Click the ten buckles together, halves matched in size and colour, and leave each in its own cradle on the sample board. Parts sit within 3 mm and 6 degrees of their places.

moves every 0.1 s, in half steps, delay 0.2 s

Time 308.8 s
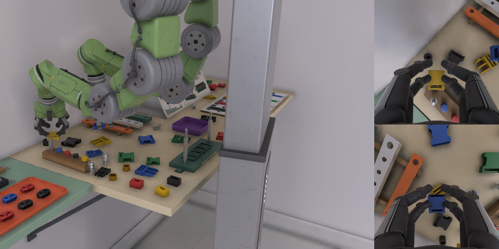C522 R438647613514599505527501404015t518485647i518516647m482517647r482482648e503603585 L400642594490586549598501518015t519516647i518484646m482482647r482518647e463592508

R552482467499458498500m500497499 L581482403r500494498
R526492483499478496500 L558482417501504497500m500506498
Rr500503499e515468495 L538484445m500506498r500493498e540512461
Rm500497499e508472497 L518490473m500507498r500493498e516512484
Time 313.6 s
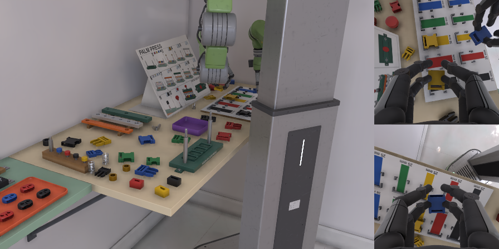C522 R588642718516599498484500401015t518484647i518516647m482516647r482483647e614602656 L546637715533586537574500433015t519516647i518484646m482483647r482517647e524595617

R509518600500512500500 L586528523500578500500r500484494
R526518601501514502500 L591526524500580500500
R545516595503518501500 L592526521500580500500
R561514585504522501500 L591524520500582500500
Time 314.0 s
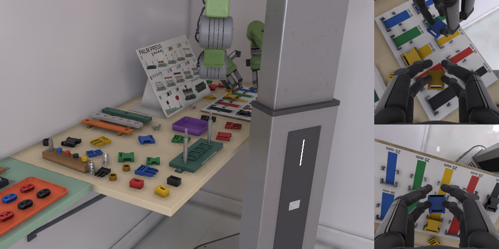C522 R588646736516599495477499403015t518484647i518516647m482516647r482484646e607603672 L561643719547587518535500406015t519516647i518484646m482483647r482517647e527594634

R571514573504524499500 L591522520500580500500m500517493
R576514561502526499500 L589518520500576500500
R564516546502522499500r500508498 L570518514500560500500r500484493
R546514531502516499500 L548516509500542500500
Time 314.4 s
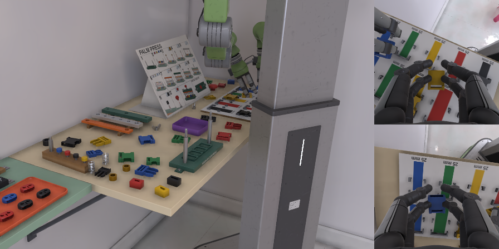C522 R601650754514599493462499408016t518484647i518516647m482516647r482484646e608601685 L581648723548587489477500403015t519516647i518484646m482483647r482517647e535587657

R524508513504508499500 L522510501502522499500m500517493r500483493
Rm500492497e501486502
Re500488500
Re499486503
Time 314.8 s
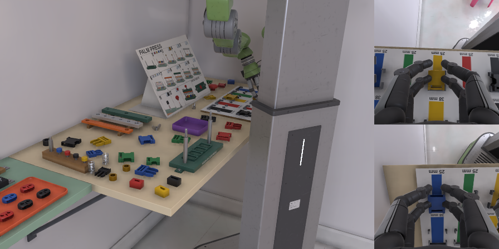C522 R610653760513599492453499412016t518484647i518516647m482516647r482484647e609600688 L590651725544587476452500412015t519516647i518484646m482483647r482517647e540581666

R499498498500500500500r500509497 Lm500518493
hold
hold
L500498500
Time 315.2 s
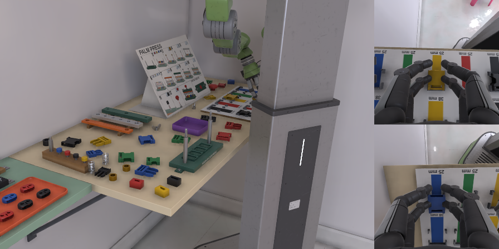C522 R610653760514599493453500412016t518484647i518516647m482516646r482483647e609600688 L589651724544587477453500412015t519516647i518484646m482483647r482517647e540581666

Lr500482493
R499496496
Lm500518492
Rr500509496
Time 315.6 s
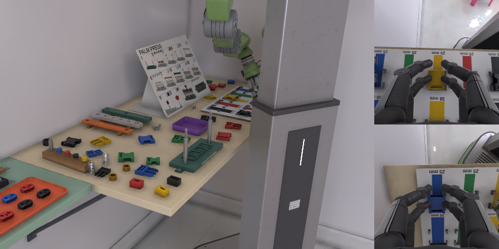C522 R610653760514599492453500412016t518484647i518516647m482516646r482483647e609600688 L589651725544587477453500412015t519516647i518484646m482483647r482517647e540581666

Lm500519492
R499506498 L497506497
R499518498r500509497 L494518494
R497522497 L494524494500498500500r500481493
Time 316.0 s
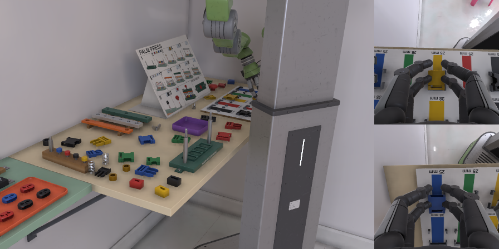C522 R610653760514599493453500412016t518484647i518516647m482516647r482484646e609600688 L589651725544587477453500412015t519516647i518484646m482483647r482517647e540581666

R496518499 L492520496
R496512499t500494500i500505500m500497498r500503498 L493512498t500506500i500494500m500513494r500487494
R496506499t500488500i500511500m500505498r500496498 L493506498500500500500t500512500i500488500m500506495r500494495
Rt500485500i500515500m500511499r500489499 Lt500515500i500485500m500499496r500501496
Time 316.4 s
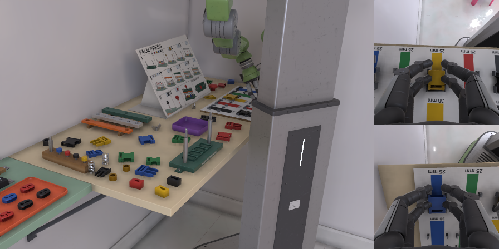C522 R609657760514599492453500412016t518484647i518516647m482517647r482484646e609600688 L588656724544587477453500412016t519516647i518484646m482483647r482517647e540582667

Rm500513499r500487499 Lm500497497r500504497
Rm500511501r500488501 Lt500505500m500495498r500506499
Lm500494500r500508500
Rr500496502 Lm500492501r500509502
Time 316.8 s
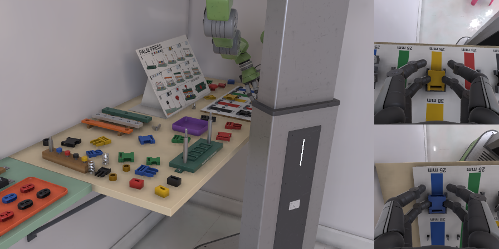C522 R609658760514599492453500412045t518469647i518530647m482527645r482474645e609600688 L588657724544587477453500412045t518531647i518470647m482480643r482519643e540582667

Rm500501501 Lm500492502r500509503
R499492498 L501492497m500493503
R501482497 L501478497
R494472496500498500500 L489464493t500505500i500495500m500492502r500507501
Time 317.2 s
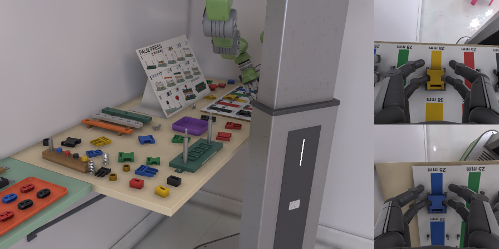C522 R609658760514599493453500412047t518468647i518532647m482532646r482469647e609600688 L587657724544587477453500412047t518532647i518468647m482472644r482529646e540582667

R484464495499494498500 L471456483t500507500i500493500m500492501r500508501
R463464491498488494500t500502499i500497499m500497499r500503499 L442464465m500494500r500506500
R447468488497482492500t500508498i500489497m500489497r500512497 L412480448
R432478485496474489500t500502500i500497500m500497500r500503500 L392494438
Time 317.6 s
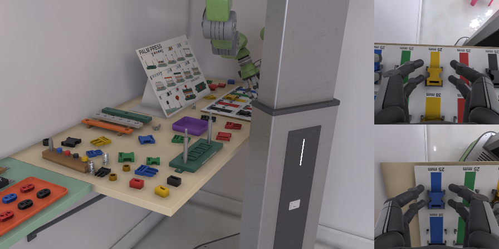C522 R607652760515599493456500410047t518468647i518532647m482532647r482468647e607599688 L584649722544587477454500411057t519537647i518464647m482463647r482537647e536584661

R418486484496470489500t500508499i500489498m500489498r500511498 L387500435
R412492484495468487500t500498501i500504501m500504501r500496501 L389500436
R409496482495466487500i500504501m500504501r500496501 L388500437e465522442
R409498482498466488500 L388500437
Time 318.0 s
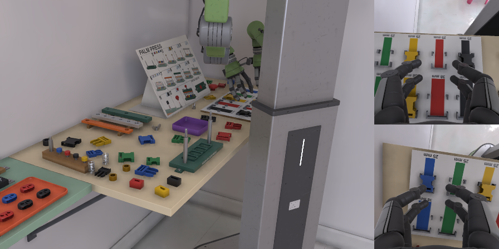C522 R592648757524597494473501404032t518475646i518523645m482523645r482477645e601598689 L562648710544587478454501411061t519539647i518462647m482462647r482538647e526589646

R409498482498466488500e457482504 L387502435
R409498482500466487500 L389500434e477498457
R411498482500464487500 L389500434
R411502480502464487500 L387504435
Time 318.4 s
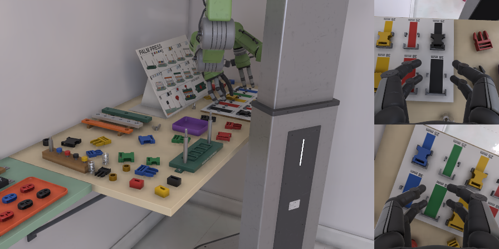C522 R573648754534594499498500400041t518472647i518529646m482528646r482471647e591595690 L539648698545587478454501411061t519539647i518462647m482462646r482538647e521591634

R409498482502466489500 L388500437
R413500481502468489500 L390502432
R418498484503468490500 L394500426
R432498485503472490500 L402500417
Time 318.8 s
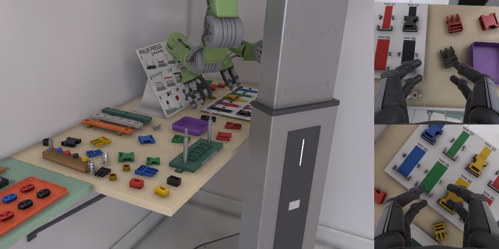C522 R555648751542590510523500403041t518471647i518529646m482529646r482471647e581593690 L515648685545586478454501411061t519539647i518462647m482462646r482538647e518590628

R451496487504480492500 L409500408
R471496491503488497500 L418500401
R488496496 L425500397
R499498498 L430500393
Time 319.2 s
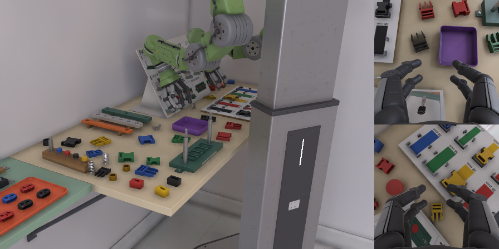C522 R541648749546586520540499408041t518471647i518529646m482529646r482471647e573590689 L495648668545586478454501411061t519539647i518462647m482462646r482538647e516585622

L430500393
L438498405
L456500428
L474500456
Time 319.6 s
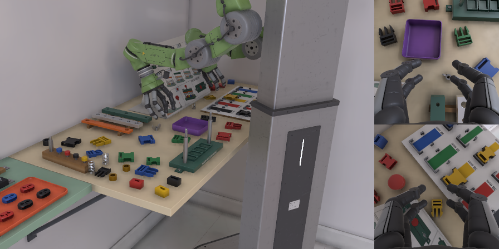C522 R540648749546587520541500409041t518471647i518529646m482529646r482471647e573590689 L479648647545586478454501411061t519539647i518462647m482462646r482538647e515582619

hold
hold
L504498499
hold
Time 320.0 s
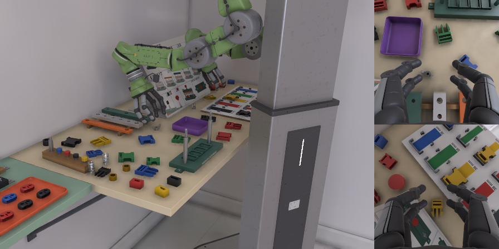C522 R540648749546587520541500409041t518471647i518529646m482529646r482471647e573590689 L474648639545586477454501411061t519539647i518462647m482462646r482538647e514582619

hold
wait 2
R503500501
hold
hold
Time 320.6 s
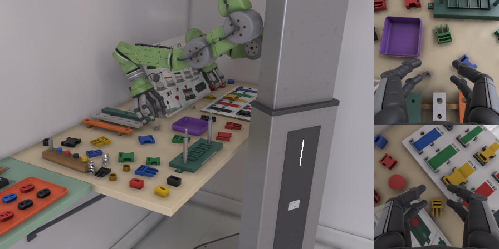C522 R540648749546587520541500409041t518471647i518529646m482529646r482471647e573590689 L475648639544586477453500412061t519539647i518462647m482462646r482538647e515582619

hold
R499522496500502500500t500502500i500497500m500497500r500503500
R496544495500504500500t500506499i500492498m500492498r500509498
R497548497t500502500i500498500m500498500r500503500
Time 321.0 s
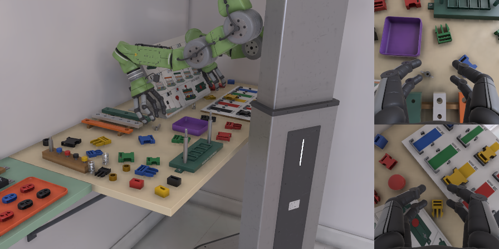C522 R540648749546587520540500409041t518472647i518529646m482529646r482471647e573590689 L475648639544586477453500412061t519539647i518462647m482462646r482538647e515582619

R497538499t500502500i500499500m500499500r500501500
R501526497501500502500t500504501i500497501m500497501r500503501
R503514497
Rt500505500r500504500
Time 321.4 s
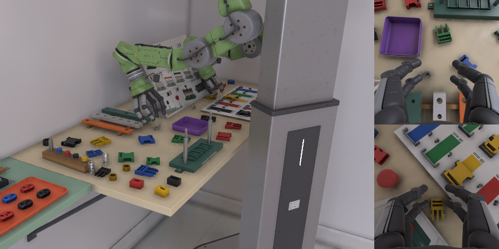C522 R539658749547586519539499408033t518475646i518525646m482525646r482476646e571589691 L474648639544586477453500412061t519539647i518462647m482462646r482538647e515582619

R502502499t500501500i500499500m500499500r500501500
Rt500505498i500493498m500492497r500509497
R502498499t500511496i500484494m500483494r500518494
R504488499t500516493i500478491m500476490r500525490
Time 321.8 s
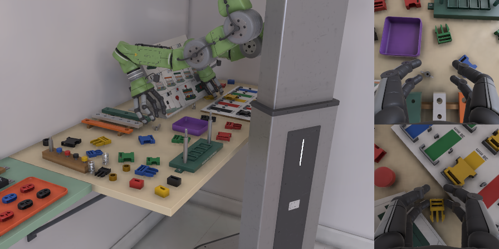C522 R539659748546587519539500408025t518480647i518521646m482523647r482478647e571589691 L475648639544587477453500412061t519539647i518462647m482462646r482538647e515582619

R506472498t500511495i500484493
R522458497500508500500t500491504i500511506m500497501r500502501
R545452495500516500500i500514507m500496501
R580462492500526500500
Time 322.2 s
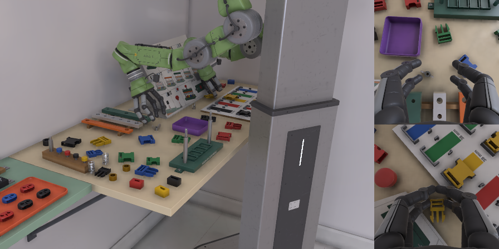C522 R540655748546587519538500408000t518492642i518505640m482521646r482480646e573590689 L474648639544586477453500412061t519539647i518462647m482462646r482538647e515582619

R608474488499536498500i500505501m500494499r500504499
R622488486499542498500m500494499r500506499
R624496487499544498500t500501500i500498500m500495499
R624500487499544498500t500505499i500493498m500491497r500510497
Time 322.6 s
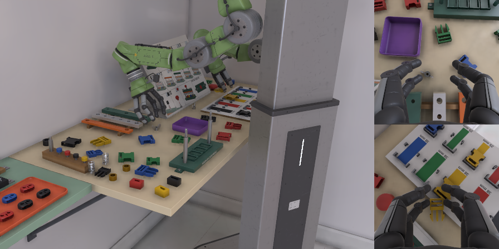C522 R557648746548587510519500402020t518482647i518518647m482521648r482478648e585595686 L475648639545586477453500412061t519539647i518462647m482462646r482538647e515582619

R622500486499544498500t500508497i500488496m500486495r500515495
R622500486499542498500t500499500i500501500m500495499r500506498
R618500487499540498500t500497501m500494499r500506498
R594500489499532498500r500507498
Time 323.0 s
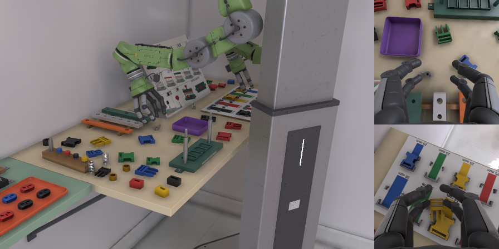C522 R582648743549587495488500401007t518487645i518510644m482521647r482479648e597597682 L475648639544586477453500411061t519539647i518462647m482462646r482538647e514582619

R564498491499522498500m500492498r500508498
R532498495499512498500m500491497r500509497
R511500496m500490497r500510497
Rm500489497
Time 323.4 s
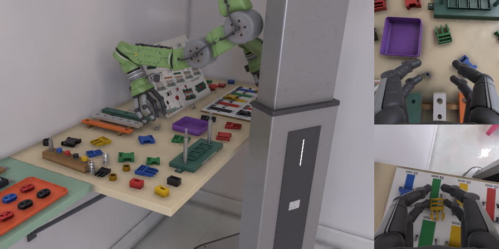C522 R599648740547587484468500405017t518483647i518516646m482522648r482479648e602597680 L475648639544586477453500411061t519539647i518462647m482462646r482538647e514582619

Rm500489497r500511497
Rm500488496r500512496
Rm500487496r500513496 B499501501
Rm500486496 B493506511
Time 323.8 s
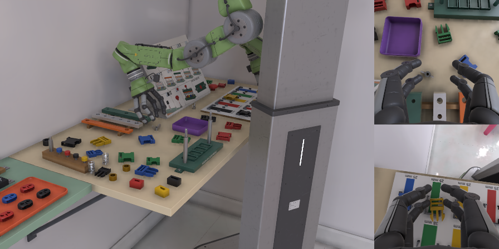C522 R599648740547587484468500405017t518483647i518516646m482521648r482479648e602596680 L475648639544586477453500412061t519539647i518462647m482462646r482538647e514582619

Rm500486495r500514496 B481515527
R500496494m500485495r500515495 B468524545
Rm500484495r500516495 B460530555
Rr500517495 B459531558
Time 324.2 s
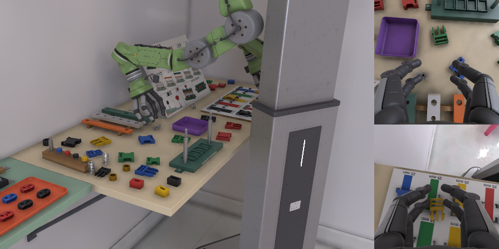C522 R593649737548587485472499404017t518483647i518516646m482521647r482479647e597596673 L473648630545586478458499409061t519539647i518462647m482462646r482538647e513582605

Rm500483494 B464528551
Rr500518494 B475519536
Rm500482494r500519494 B489509516
Rm500481493r500519493
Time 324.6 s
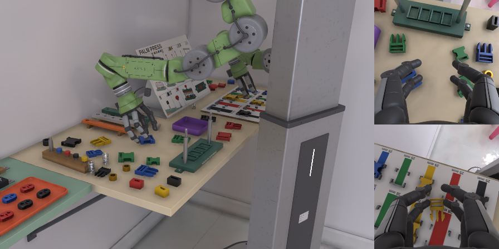C522 R571647714550587495488501401017t518483647i518517646m482521647r482479648e586597657 L469648590548587487472501404061t519539647i518462647m482462646r482538647e513582578

Rm500480493r500520493
hold
Rm500479492r500521492
Rm500478492r500522492
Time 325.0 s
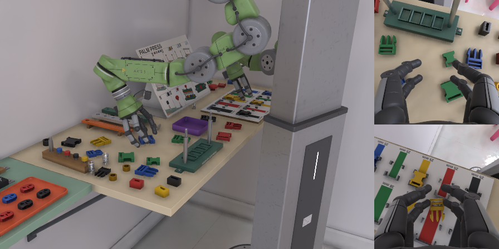C522 R570649716549587494489499401017t518483647i518517646m482521647r482479648e585597657 L470648590548587486474499404061t519539647i518462647m482462646r482538647e513582578

hold
Rm500477491r500523491
hold
Rm500476490r500524490
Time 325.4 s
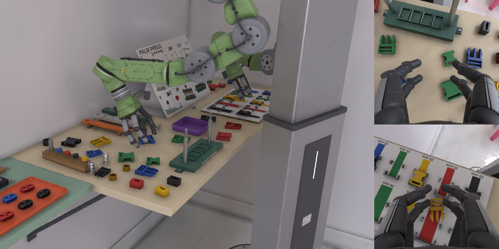C522 R570648714550587495489500401017t518483647i518517646m482521647r482479648e585597656 L470648588548587487474500404061t519539647i518462647m482462646r482538647e513582577

Rm500475490
Rr500525490
Rm500474490r500526489
Rm500474489
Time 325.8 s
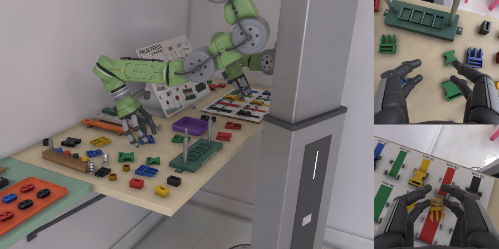C522 R570648715550587494489500401017t518483647i518517646m482521647r482479647e585597656 L470648589548586487474500404061t519539647i518462647m482462646r482538647e513582577

Rm500473489r500527489
Rr500527488
Rt500498500i500503500m500474489r500526488 L500500500
R513500500500504500500t500496500i500504500m500476489r500524489 L494498487499502498500
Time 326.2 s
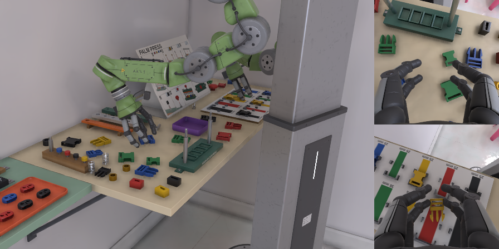C522 R570648714550587495489500401017t518483647i518517646m482521647r482480647e585597656 L470648589548587487474500404061t519539647i518462647m482462646r482538647e513582577

R530500500500510500500i500504500r500523489 L481498470
R550500504500516500500 L462498445499506496500
R567500505500522500500r500523489 L447498425497508492500
R578500507500526500500m500477489 L439498413497510491500
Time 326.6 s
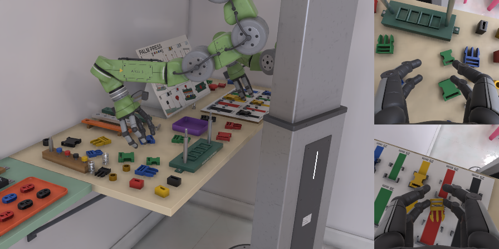C522 R574648715549587492484500401025t518480647i518520646m482520647r482479647e587597656 L467648585549586486473500404061t519539647i518462647m482462646r482538647e509581577

R585502507500528500500 L435498410497510491500
R583504508499526498500 L435496410496510493500
R578506507499526498500m500477490 L436496412496510493500
R563510506502520499500 L449496426496510495500
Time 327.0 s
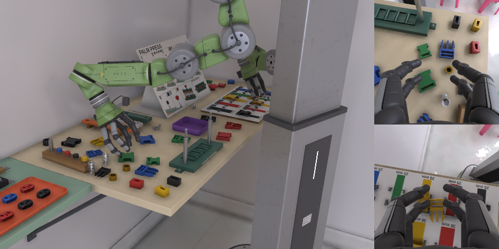C522 R590649716546587483466499406026t518479647i518521646m482520646r482479646e592597656 L454648567555581481467501406061t519539647i518462647m482462646r482538646e493580575

R548514505502514499500 L465496448497508497500
R528512503501508497500r500523491 L481498470
R513504500m500478491
R504500499500500500500
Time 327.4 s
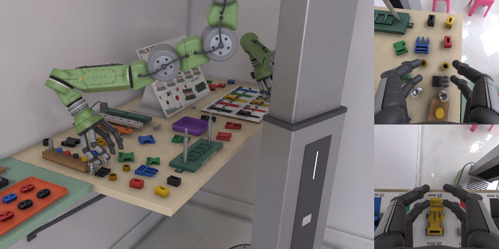C522 R602651717544587476454500411026t518479647i518521646m482520646r482479646e594598657 L444647553558578477462501408061t519539647i518462647m482462646r482538646e483581572

hold
hold
hold
Rr500522491
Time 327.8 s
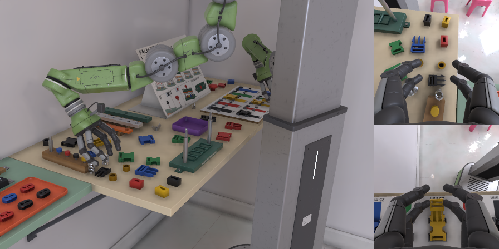C522 R602651717544587476453500412026t518479647i518521646m482520646r482479646e594598657 L444647553557579476461500408061t519539647i518462647m482462646r482538646e483581572

Rm500478492
Rr500522492
hold
Rm500478492
hold
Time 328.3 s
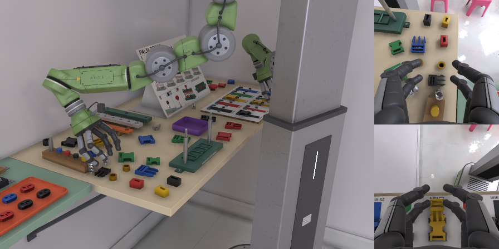C522 R602651717544587476453500412026t518479647i518521646m482521646r482479646e594598657 L444647553557579476461500408061t519539647i518462647m482462646r482538646e483581572

R502504499 L503508497501500502500
R502518499500502500500 L502530495502500506500e508520499
R502526499m500479492e499502503 L502548495503500508500e510524499
R502526499500502500500e501498502 L502548495503500508500e506520498
R501516502 L501534497t500495500i500504500m500504500r500496500
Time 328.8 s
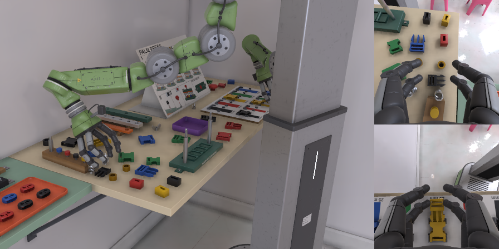C522 R602654717544586476452500412026t518479647i518521646m482521646r482479646e594599658 L444652553555580477461500408061t519539647i518462647m482462646r482538646e484585572

R496510501m500479493r500522493 L502524499t500490500i500510500m500510500r500490500
R491504503r500521493 L500512500t500488500i500512500m500512500r500488500
R486504507 Lt500493498i500510498m500510498r500490498
R480504509 Lt500484495i500524493m500525493r500475493
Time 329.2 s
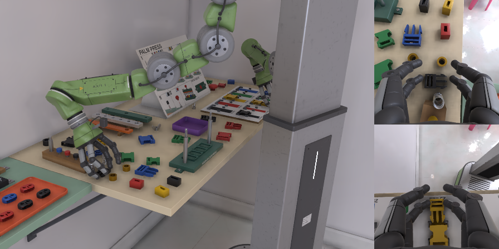C522 R602656717544586476452500412026t518479647i518521646m482521646r482479646e594599659 L444658552553582478461500408048t519532647i518467647m482467647r482533647e484586571

R478504510 Lt500476491i500535485m500539484r500461484
R482504508t500495500i500504500m500484494r500516494 L503494501t500480492i500528487m500536485r500464485
R487502506t500490500i500510500m500490495r500510495 L504476501t500512504i500484506m500501501r500498501
R494500502t500485500i500515500m500498497r500502497 L506458504t500517507m500500502
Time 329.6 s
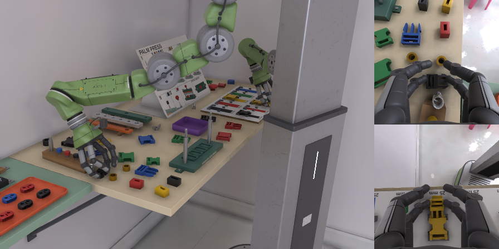C522 R598656719544586476452500412026t518479647i518521646m482521646r482479646e592598661 L444658552553582478461500408000t518510640i518496638m482473645r482528646e485586572

Rt500483500i500518500m500507498r500493498 L513448513m500500502r500496501
Rt500501500i500501500m500497498r500504498 L524456526r500496500
Rt500501500i500501500m500503500r500497500 L538476542m500503500r500496499
R502498499t500502500m500509502r500491502 L546492554r500496499
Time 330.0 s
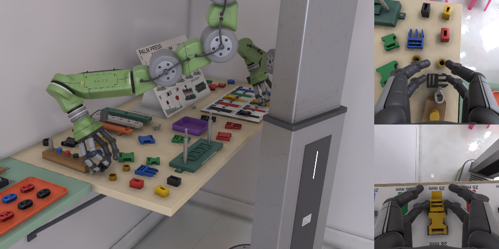C522 R597657720544586476452500412059t518462647i518537647m482524644r482476644e592598662 L445650554552582478461500408033t518525647i518476646m482472647r482528647e488582573

Rm500512502r500487502 L550500559m500504500r500495499
R500496500m500510502 L548500560m500505499r500495499
R502486499 L548500560
R498474494 L549500557m500506499
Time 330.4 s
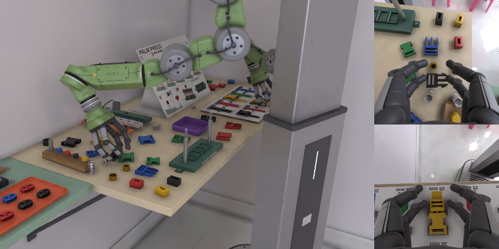C522 R597656720544586476452500412055t518465647i518535647m482532646r482468646e592598662 L454649565552582477461499408035t518526647i518475646m482471648r482528647e497579576

R488466485 L550500559m500506498r500494498
R477468470t500504500i500496500m500497500r500503501 L550500559
R461474454t500506499i500491499m500491499r500508499 L547502558m500507498r500493498
R448484440t500501500i500499500m500499500r500501500 L543510553
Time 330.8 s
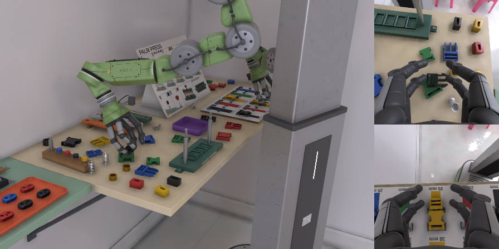C522 R595651718544587476452500412055t518465647i518536647m482535647r482465646e592595659 L464648578552582477461499408035t518526647i518475646m482472647r482528647e505576578

R437492428t500501500i500499500m500499500r500501500 L533526540r500492498
R430498420 L522540526m500507499
R430500418499504503500 L510542511m500508498r500491497
R432502418499508504500 L503534503t500505500i500495501m500503499r500495498
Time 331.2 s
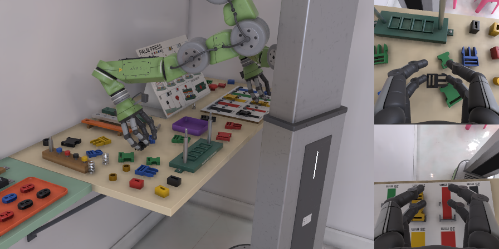C522 R583648705544587477452501412047t518468647i518532646m482532646r482468646e592589651 L472652588553582477461499408035t518526647i518475646m482472647r482528647e508578579

R435502415503514508500 L500520500t500510500i500489500m500497499r500502498
R438500411506524511500 L502508499t500514500i500486500m500490499r500508499
R446500411510538516500 Lt500510500m500489499r500511499
R449500407513552521500 Lm500490500r500511500e496486501
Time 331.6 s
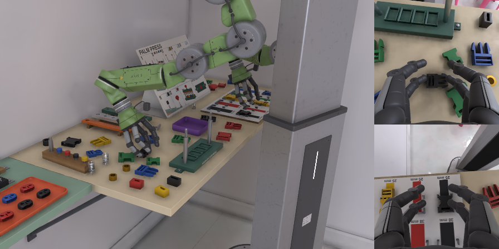C522 R569648688540588476447501415046t518469647i518531646m482531646r482469646e594584644 L472658589553582477461500408049t519533647i518468647m482470646r482529646e508581580

R455500405519560523500 Lr500507501
R457500405524566521500 Lm500498501r500503501
R459502404528568520500
R459500404529570517500e591500475 L501494497
